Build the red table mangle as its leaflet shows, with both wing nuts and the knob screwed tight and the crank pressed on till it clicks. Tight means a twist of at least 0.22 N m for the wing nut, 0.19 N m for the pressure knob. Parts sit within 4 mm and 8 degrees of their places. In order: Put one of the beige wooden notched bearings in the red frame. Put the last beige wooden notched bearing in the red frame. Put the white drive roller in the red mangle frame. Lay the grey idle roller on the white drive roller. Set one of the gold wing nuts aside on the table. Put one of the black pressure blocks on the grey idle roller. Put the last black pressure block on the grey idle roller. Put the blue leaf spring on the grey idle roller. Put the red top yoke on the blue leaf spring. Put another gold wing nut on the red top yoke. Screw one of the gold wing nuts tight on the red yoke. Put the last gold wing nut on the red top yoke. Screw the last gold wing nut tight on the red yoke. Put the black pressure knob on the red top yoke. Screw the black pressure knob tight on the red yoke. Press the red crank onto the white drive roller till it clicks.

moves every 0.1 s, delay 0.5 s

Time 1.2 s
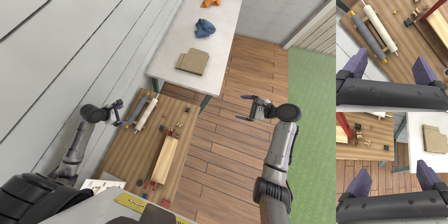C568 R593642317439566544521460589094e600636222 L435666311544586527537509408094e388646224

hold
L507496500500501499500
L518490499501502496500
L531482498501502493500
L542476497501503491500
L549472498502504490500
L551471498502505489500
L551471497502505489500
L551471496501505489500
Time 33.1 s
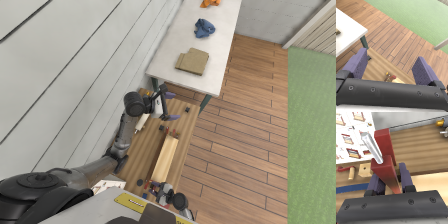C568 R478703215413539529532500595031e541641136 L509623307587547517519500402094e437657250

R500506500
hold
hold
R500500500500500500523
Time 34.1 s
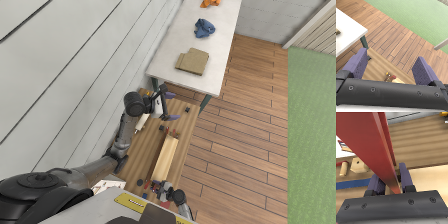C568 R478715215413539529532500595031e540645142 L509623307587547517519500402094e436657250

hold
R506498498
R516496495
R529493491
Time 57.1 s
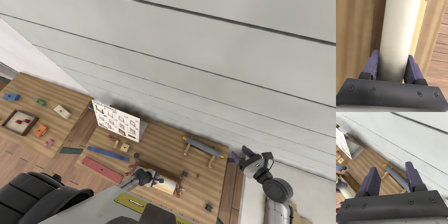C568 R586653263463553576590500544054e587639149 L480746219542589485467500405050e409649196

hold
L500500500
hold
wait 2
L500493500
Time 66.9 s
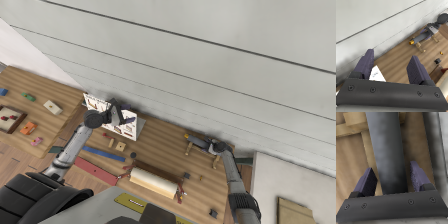C568 R573744278458589519543501590070e580652206 L451653310577553536543500410070e378639221

R501500500500500500460
R501500500500500500460
R500500500
R500500500500500500460
R499500500500500500460
R499500499500500500490
R499500499500500500490
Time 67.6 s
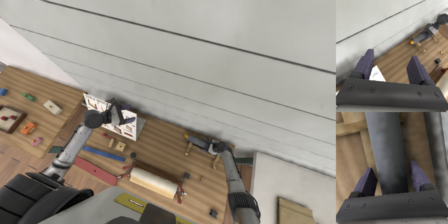C568 R573744278458589519543500590070e579652207 L451653310577553536543500410070e378639221

R499500499500500500490
hold
hold
hold
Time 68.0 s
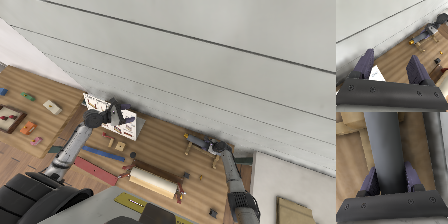C568 R573744278458589520543500590050e579652207 L451653310577553536543500410070e378639221

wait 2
R500489500
R499478500
R499467501
R496461500
R483463497
R469468493500499500500
R458472490500498501500
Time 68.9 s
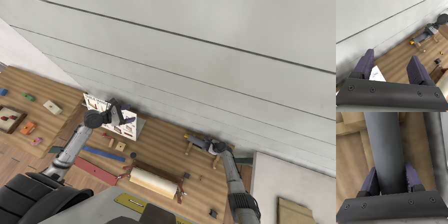C568 R573743278459589519543501590050e580652205 L451653310577553536543500410070e378639221

R455472490
R455472489501498501500e491503483
R454472489e490503485
R454472489500498501500
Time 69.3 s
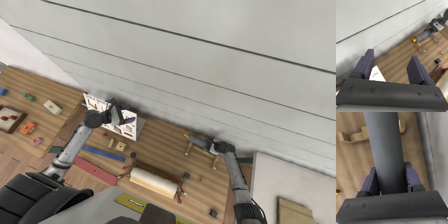C568 R570729277459589519543500590050e584651195 L451653310577553536543500410070e378639222

R454472489500498501500
R454472489
R454472489501499501500
R453473489500498501500
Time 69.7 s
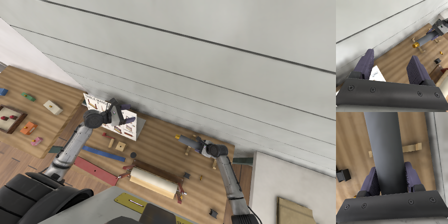C568 R552718272459589518542500591050e581653186 L451653310577553536543500410070e378639222

R454473489500498501500
R454472489500498501500e477505498
R454472489e476504498
R454472489500498501500e473504499
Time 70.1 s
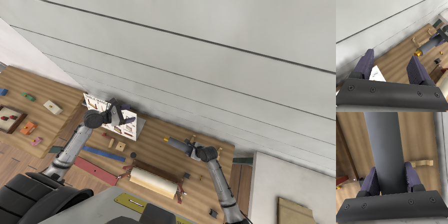C568 R533707267459590518540500592050e574655181 L451653310577553536543500410070e378639222

R454472489e471503500
R453472488501498501500e470503500
R453472488e468502501
R454473488500498501500e467501502
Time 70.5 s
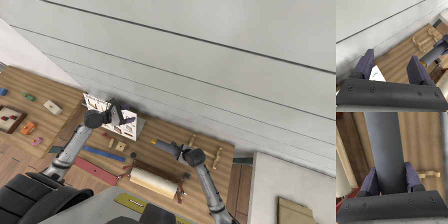C568 R513697262458589517538500593050e564657179 L451653310577553536543500410070e378639222

R454472489e466499503
R456473489500498501500e466498503
R458474489e468497503
R467479492
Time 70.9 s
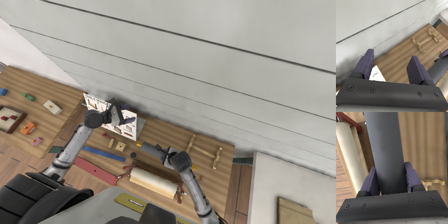C568 R494686257458589516536500593050e552658179 L451653310577553536543500410070e378639222

R477484495500499500500
R489491497
hold
R500497500
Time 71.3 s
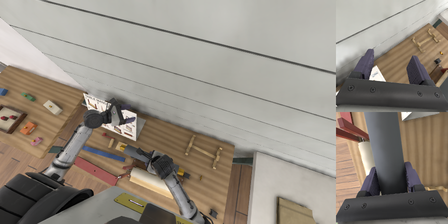C568 R475676251458589515534500594050e538658179 L451653310577553536543500410070e378639222

hold
hold
hold
hold
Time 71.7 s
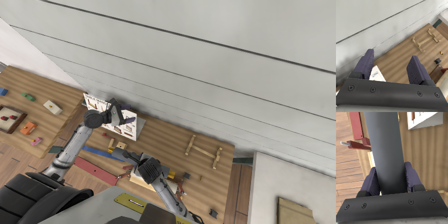C568 R464670249458589514533500595050e529657180 L451653310577553536543500410070e378639222

R500497501
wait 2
R500498500
hold
R503498494
R507498485
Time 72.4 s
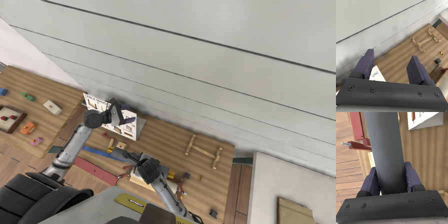C568 R464670249457589514533500595050e529657180 L451653310577553536543500410070e378639222

R512499472
R517501461e525497464
R520502454e531494458
R521502453500500500500e533490457
R517505460e529489463
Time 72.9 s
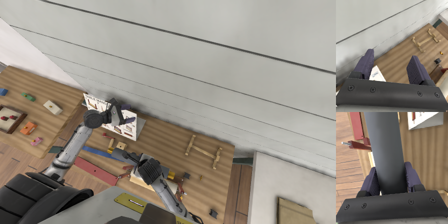C568 R464670247457589514533500595050e529657180 L451653310577553536543500410070e378639221

R512511472e523491474
R507518485e516495485
R503523495e511498494
R501522499e507499499
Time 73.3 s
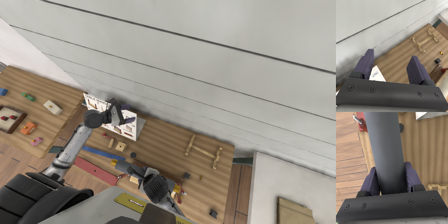C568 R472671231457589515533500594050e539655166 L451653310577553536543500410070e378639222

R501518500e505500501
R501515500e504500501
R501515500e503500501
R500518500e504500501
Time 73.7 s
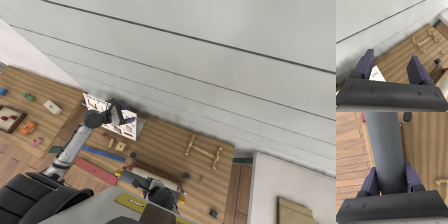C568 R476677221457589515533500594050e549652154 L451653310577553536543500410070e378639222

R501523500e504501502
R501528500e504501502
R501530499e503501503
R501527500e502501504
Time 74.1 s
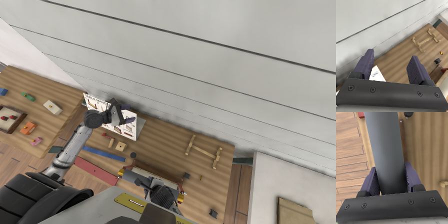C568 R476686221457589515533500594050e552652154 L451653310577553536543500410070e378639222

R501522499e501501504
R501516499
R501511500
R501506500
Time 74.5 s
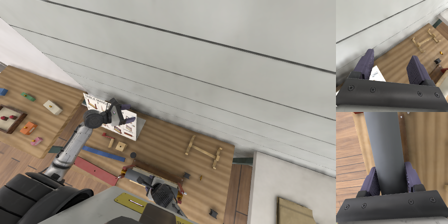C568 R476698221457589515533500595050e553652155 L451653310577553536543500410070e378639222

R500501500
hold
hold
R500500500500500499520
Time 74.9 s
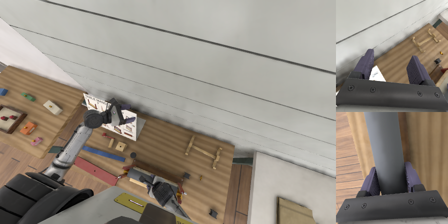C568 R476708221457589515533500595050e554653157 L451653310577553536543500410070e378639221

hold
hold
hold
R500500500
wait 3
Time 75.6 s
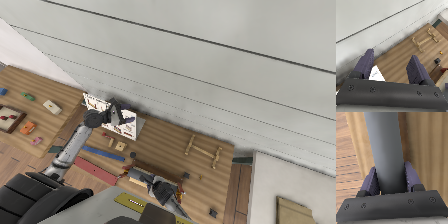C568 R476709221457589515533500595050e553653157 L451654310577553536543500410070e378639222

R500494500
R500482500
R499471495500500501480e502497492
R498463486500500502500e504493485
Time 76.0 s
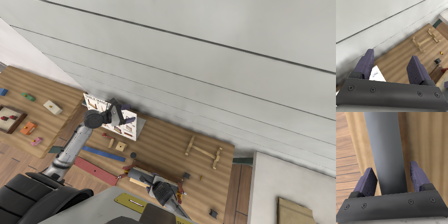C568 R476709221457589515533500595070e553653157 L451654310577553536543500410070e378639221

R497467472501500503500e507488475
R494481457502499505500e506479460
R497494448503499507500e509472452
R502498445503499508500e519469456
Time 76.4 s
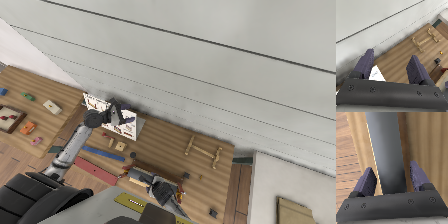C568 R476706221457589515533500595070e553652156 L451654310577553536543500410070e378639221

R511501447503499508500e533470467
R520503451503498508500
R528507456503498509500
R535512464503499510500
